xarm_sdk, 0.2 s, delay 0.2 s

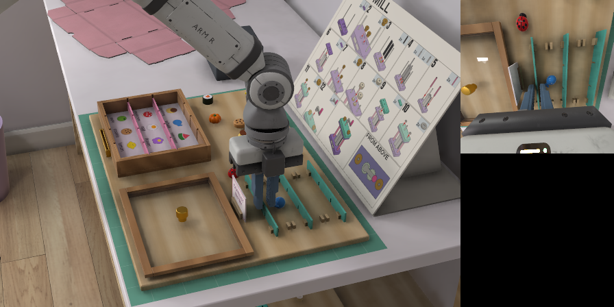R 648 -161 42, -1 0 -100, 100 -3 -1, 11. Base. Camera 281 -1076 795, 26 79 -56, 95 -32 -1
arm.set_servo_cartesian([647.5, -161.0, 41.5, -179.4, -0.1, 88.4])
arm.set_gripper_position(88)
base.move(0.0, 0.0, 0.0)

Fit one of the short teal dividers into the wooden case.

arm.set_servo_cartesian([647.5, -160.7, 33.1, -179.4, -0.1, 88.4])
base.move(0.2, 0.0, 0.0)
